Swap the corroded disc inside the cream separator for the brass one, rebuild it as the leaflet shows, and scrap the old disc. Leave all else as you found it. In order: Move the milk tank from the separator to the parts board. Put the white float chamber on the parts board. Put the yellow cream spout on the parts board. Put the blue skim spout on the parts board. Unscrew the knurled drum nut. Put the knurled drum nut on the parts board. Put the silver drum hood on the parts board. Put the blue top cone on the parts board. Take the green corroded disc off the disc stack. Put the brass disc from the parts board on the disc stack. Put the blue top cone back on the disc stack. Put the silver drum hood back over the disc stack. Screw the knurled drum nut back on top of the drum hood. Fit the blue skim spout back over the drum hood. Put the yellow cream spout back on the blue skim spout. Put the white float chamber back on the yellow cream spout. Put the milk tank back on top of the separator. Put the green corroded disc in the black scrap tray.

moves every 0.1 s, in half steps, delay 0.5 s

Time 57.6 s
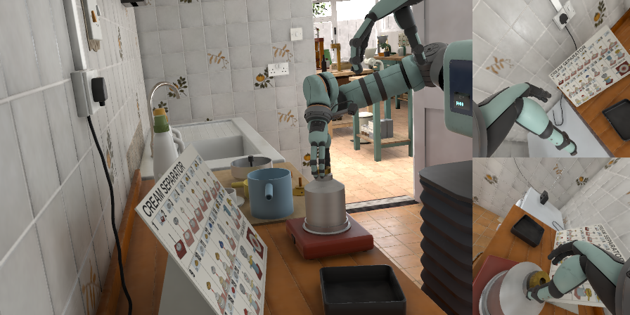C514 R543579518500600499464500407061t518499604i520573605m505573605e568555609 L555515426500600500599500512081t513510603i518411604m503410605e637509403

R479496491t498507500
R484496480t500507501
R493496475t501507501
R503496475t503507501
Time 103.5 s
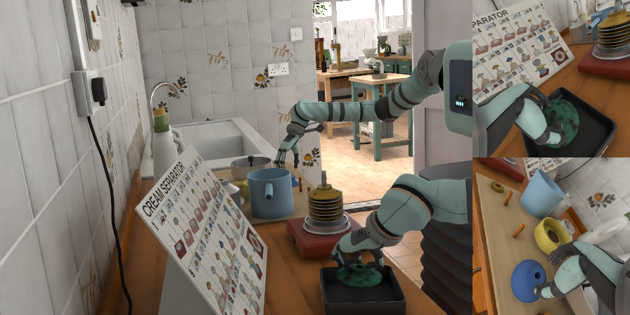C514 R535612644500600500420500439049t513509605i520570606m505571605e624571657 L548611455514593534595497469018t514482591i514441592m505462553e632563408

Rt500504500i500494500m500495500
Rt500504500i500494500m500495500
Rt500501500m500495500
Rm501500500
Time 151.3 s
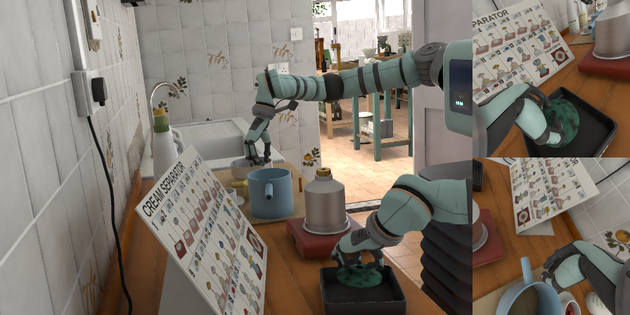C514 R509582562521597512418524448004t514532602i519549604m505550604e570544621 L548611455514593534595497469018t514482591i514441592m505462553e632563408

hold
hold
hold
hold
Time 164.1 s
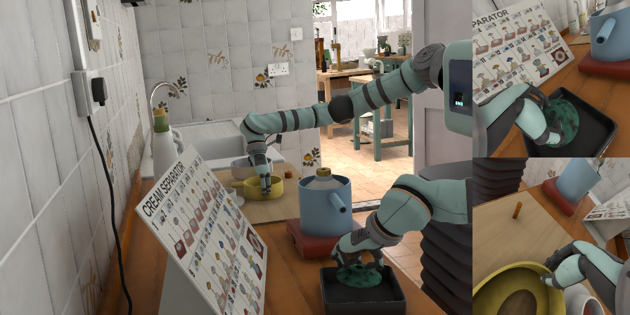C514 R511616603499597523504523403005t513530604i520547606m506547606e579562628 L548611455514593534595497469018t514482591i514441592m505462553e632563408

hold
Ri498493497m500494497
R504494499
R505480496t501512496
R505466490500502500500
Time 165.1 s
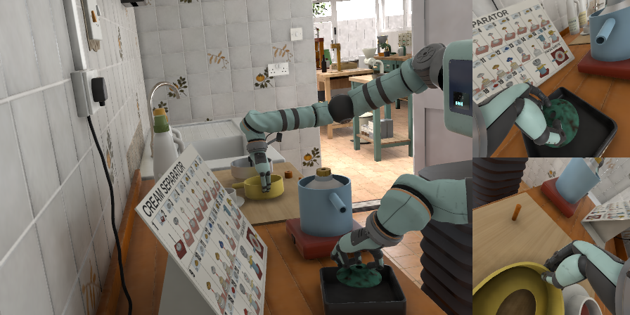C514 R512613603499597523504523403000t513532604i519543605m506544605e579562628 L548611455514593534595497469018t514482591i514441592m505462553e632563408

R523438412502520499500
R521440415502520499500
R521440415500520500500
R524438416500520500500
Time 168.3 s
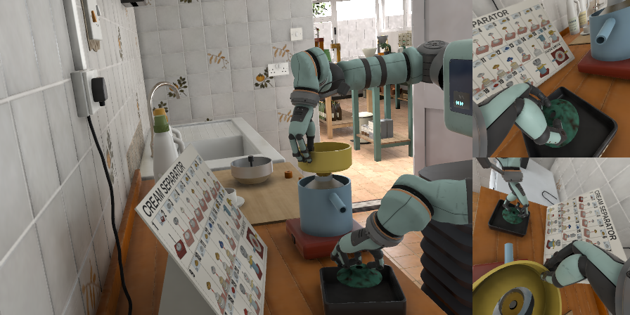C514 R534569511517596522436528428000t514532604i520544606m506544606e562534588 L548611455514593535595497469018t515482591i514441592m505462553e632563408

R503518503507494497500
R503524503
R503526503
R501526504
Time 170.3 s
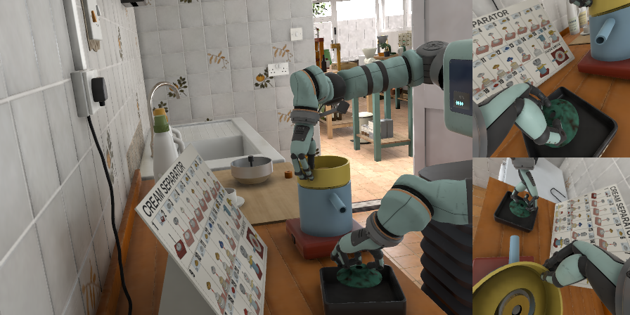C514 R534579511516595526441530425000t513532604i521543606m506544605e563541587 L548611454514593535595497469018t514482591i514441592m505462553e632563408

hold
hold
R501502504498500501500t500507497i499498499m499497498
R501506504t501500500i500499500m500499500
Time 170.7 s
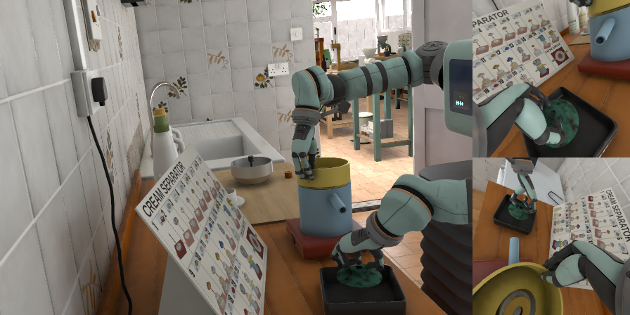C514 R534580510515596523441527424000t513532604i520543606m506544605e563542588 L548611454514593535595497469018t514482591i514441592m505462553e632563408

Rt500499500i500501500m500501500
R503500503t500499500i500502500m500503501
R503496503t500498500i500504500m500504500
R501490504t500498500i500504500m500504500
R501474502t500493500i500510500m500509500
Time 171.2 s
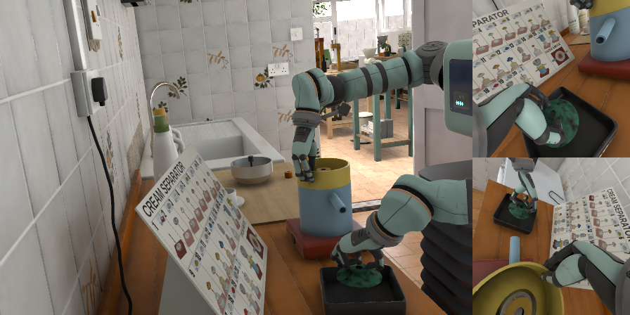C514 R534581510515596522441527424000t513532604i520543605m506544605e563543589 L548611454514593535595497469018t514482591i514441592m505462553e632563408

R501460504t500498500i500504500m500503500
R497454514500502500500t500494500i500508500m500507500
R489456528498506501500t500491500i500510500m500510500
R474470550497512503500t500485500i500515500m500515500
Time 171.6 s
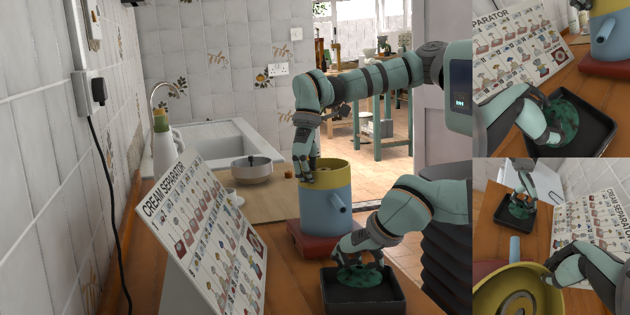C514 R534581511515596522441526424003t513529605i520545605m506546605e563543589 L548611454514593535595497469018t514482591i514441592m505462553e632563408

R461486572498516505500t500482500i500517500m500518500
R453496584498518505500t500481500i500518500m500518500
R450502589496520506500t500481500i500519500m500518500
R450508589496522506500t500482498i499515500m500518500
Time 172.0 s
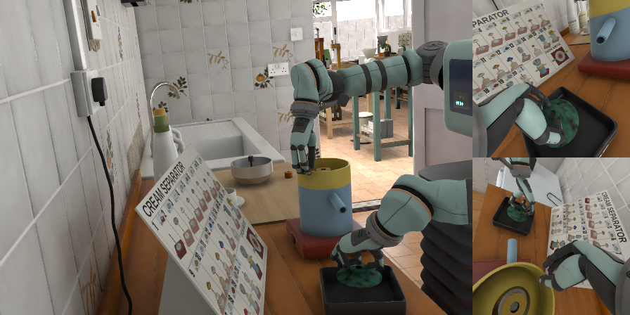C514 R534574512515596522440526424014t513525605i520552606m506552605e562539589 L548611454514593535595497469018t514482591i514441592m505462553e632563408

R452516589497522508500i499510499m499513500
R453526586497520508500i500507498
R455534585496520506500 Lt499490496
R455536585498520505500m500501500
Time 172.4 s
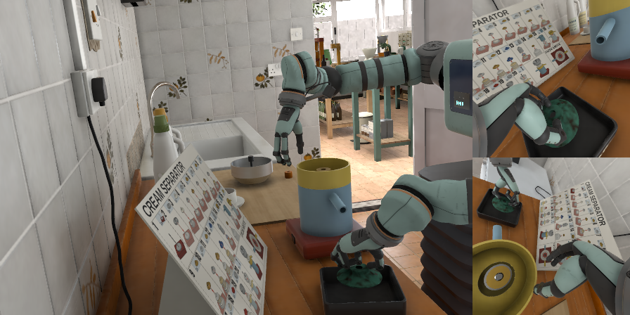C514 R525571525514597518432523431051t513507605i520570606m506571605e563537601 L548611455514593535595497469018t514482591i514441592m505462553e632563408

R455538583498520505500i500503499
R454540582496520506500
R454538582497520508500
R456538583497520508500
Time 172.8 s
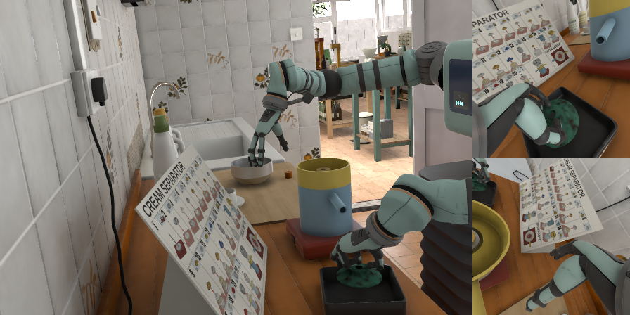C514 R514575544512598513420517442081t513490603i520586605m505589605e566541614 L548611455514593535595497469018t514482591i514441592m505462553e632563408

R456538583497520508500
R456538583498520507500
R456540581498520505500
R454540582496520506500
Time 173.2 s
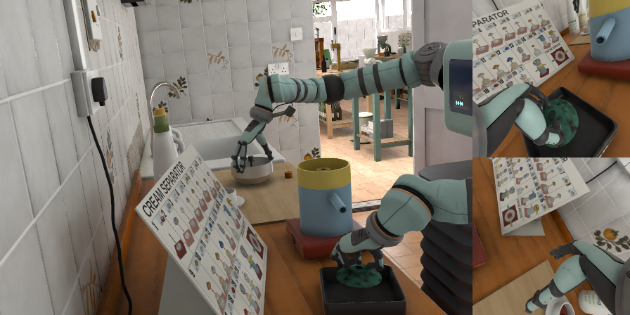C514 R504584562510599508412513455081t513489603i520587605m505589605e570546623 L548611455514593535595497469017t513481591i514440592m505462553e632563408

R454538582497518508500
R460534575498518507500 Lt502491497i502512495
R465532565498516507500
R476530543498512505500
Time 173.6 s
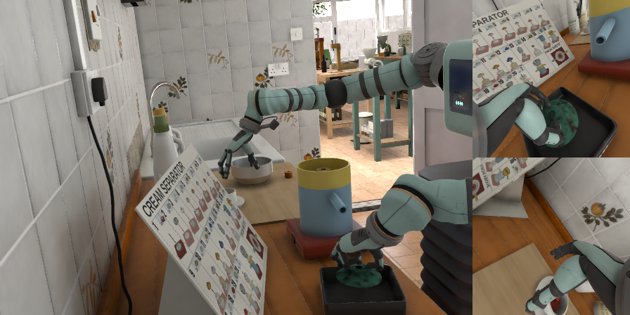C514 R493593580506600505405507468081t513489603i520588605m505589605e574550627 L548611455514593534595497469017t513481591i514440592m505462553e632563408

R489526521
R497514508501502502500
hold
hold
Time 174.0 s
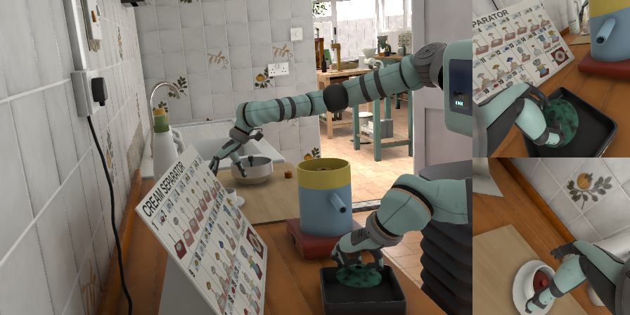C514 R483602597503600501402503482081t513489603i520588605m505589605e574553626 L548611455514593534595497469017t513481591i514441592m505462553e632563408

R504496500
hold
R503498501
R502510499
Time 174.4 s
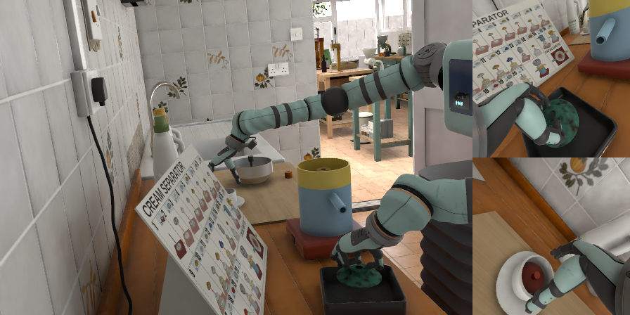C514 R479608604501600500401501487081t513489603i520588605m505589605e573555623 L548611455514593534595497469018t513482591i514441592m505462553e632563408

R501524497499500503500t500507502i500497501m500497500
R501530497t500509502i500495501m500495500
R504526499t500509501
R504514499t500504500i500497500m500496500
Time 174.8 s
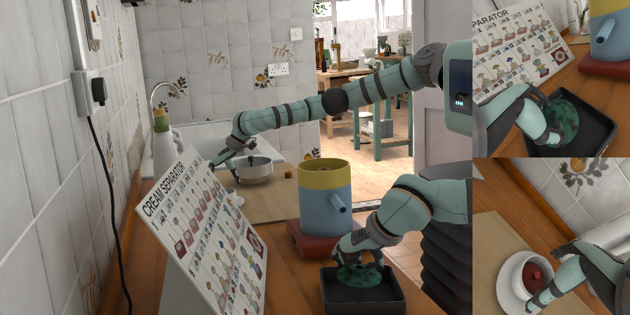C514 R479608604501600500401501487081t513489603i520588605m505589605e573555623 L548611455514593534595497469018t513482591i514441592m505462553e632563408

Rt500499500i500504499m500496500
Rm500495500
hold
Rt500508501i500499500m500499500
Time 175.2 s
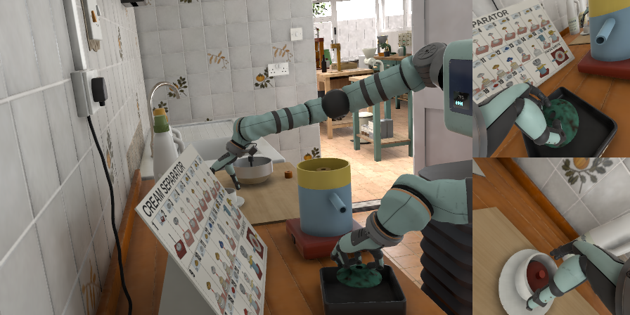C514 R479613604500600500401500487080t513494604i520585606m505587605e573557621 L548611455514593534595497469018t513482591i514441592m505462553e632563408

Rt500516502i500494502m500496501
Rt501524501i500491502m500493500
Ri500491502m500489500
Rt500519501m500488500
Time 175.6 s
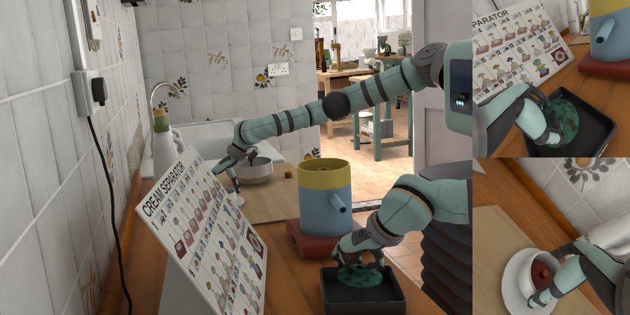C514 R479615603499600500401499487078t512494604i520586605m505583605e573558620 L548611455514593535595497469018t513482591i514441592m505462553e632563408

Ri499491502
hold
hold
hold
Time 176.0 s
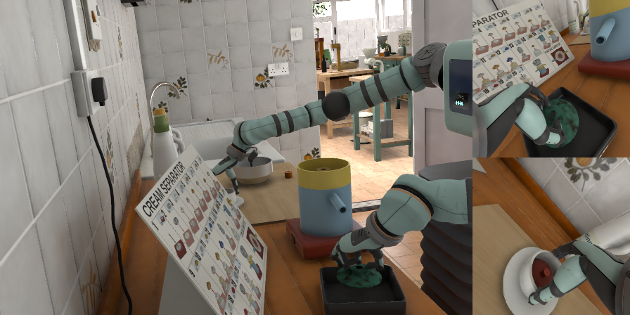C514 R479615603499600500401499487074t513498605i520585606m505584605e573558620 L548611455514593534595497469018t513482591i514441592m505462553e632563408

R504498500
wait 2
R506482498
R512464491500498500500
R523450476500492500500
R536442461500488500500
R546432446500486500500
R553426437499484498500
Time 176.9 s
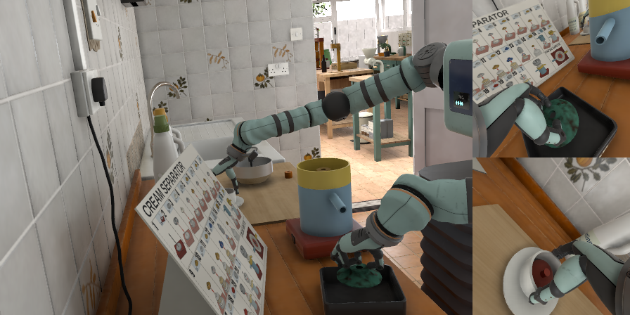C514 R479615603499600500401499487073t513498605i520584606m505583605e573558620 L548611455514593534595497469018t513482591i514441592m505462553e632563408

R557426436499482498500
R557426436497480499500
R554424435497480499500
R554422435500482500500
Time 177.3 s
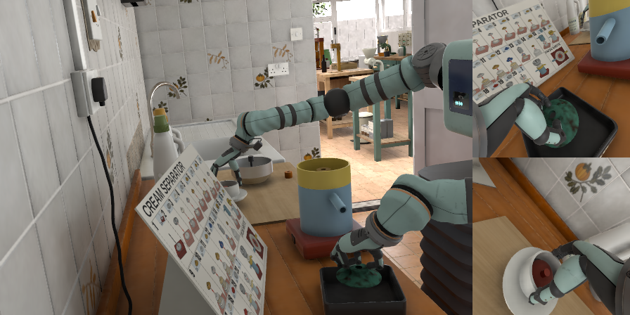C514 R483606598499600501402499483073t512498605i520584606m505583605e576556627 L547611455514593534595497469018t513482591i514441592m505462553e632563408

R555424436500482500500
R557424436499480498500
R556426434499480498500
R556430434499480498500
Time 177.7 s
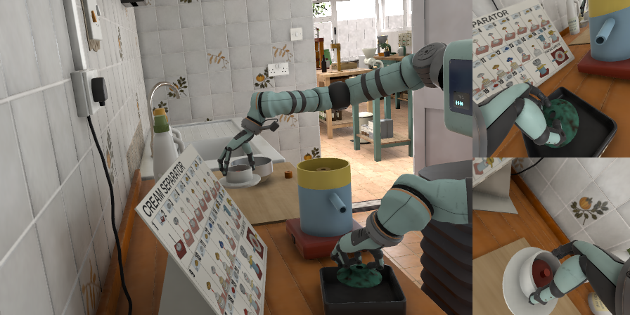C514 R495591585499600500405499470073t512498605i520584606m505583605e578552633 L548611455514593535595497469018t513482591i514441592m505462553e632563408

R553442437497482499500
R552456440497484499500
R556472434500482500500
R560484428500478500500
